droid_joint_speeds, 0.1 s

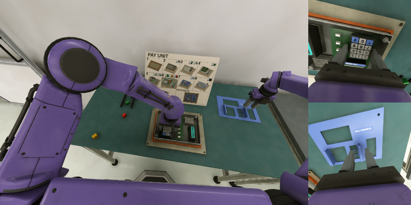R joints 120 47 12 61 122 70 -26, 545 -551 63, 0 0 -100, -15 -99 0, 33. L joints 127 -13 45 100 -33 -47 82, 384 -60 47, 0 0 -100, 10 100 0, 67. Torso joints 787. Base. Camera 124 3 634, 59 3 -81, 5 -100 0

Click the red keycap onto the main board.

[0.01, 0.00, 0.00, 0.01, 0.00, 0.00, 0.01, 0.65, 0.24, 0.17, 0.16, 0.14, 0.16, -0.20, 0.00, 0.23, 0.001, 0.000, 0.000, 0.00]
